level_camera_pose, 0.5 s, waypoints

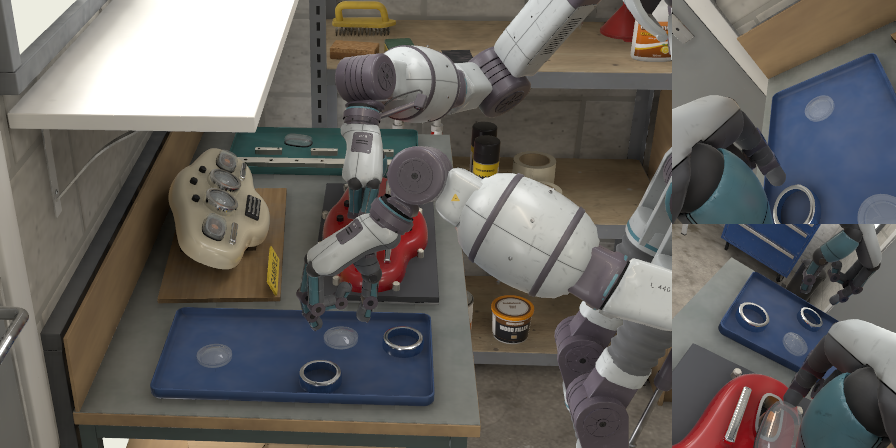R 48 823 1522, 0 100 0, -18 0 -98, 39, tips 22 17 153, 21 98 154, 9 55 82. L -2 822 1230, 1 100 -1, 96 -1 28, 33, tips 21 -21 153, 22 -94 155, 8 -54 93. Base. Camera 925, 0 48 88, 100 1 0
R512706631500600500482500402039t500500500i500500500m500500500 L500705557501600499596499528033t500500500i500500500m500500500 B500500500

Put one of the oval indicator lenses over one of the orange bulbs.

R512710623500600500492500400024t500505499i500495501
